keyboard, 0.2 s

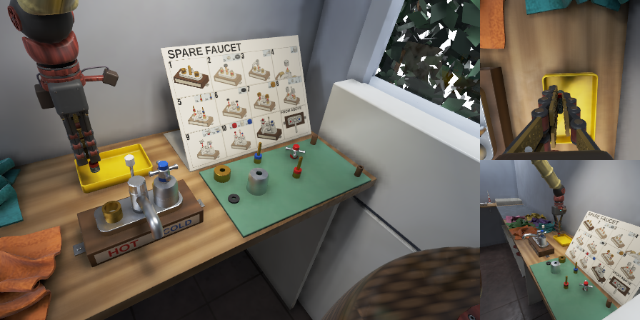R -301 407 496, 0 100 1, -53 0 85, 6. Camera 1350, 5 62 78, 100 -9 0

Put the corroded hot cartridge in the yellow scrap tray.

> f4 x6
